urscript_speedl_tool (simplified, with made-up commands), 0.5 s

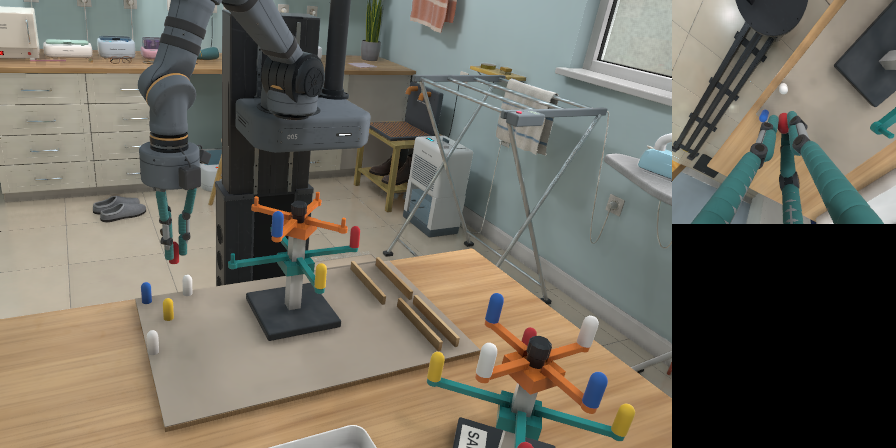R -259 517 930, 0 100 -1, 96 0 29, 17. Base. Camera 1467, 4 43 90, 100 -9 0

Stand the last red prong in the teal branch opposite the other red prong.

speedl(in_tool([-0.124, 0.137, -0.113, 0.01, 0.00, 0.07]), a=5)
rq_move(236)
set_base([0.000, 0.000, 0.000])
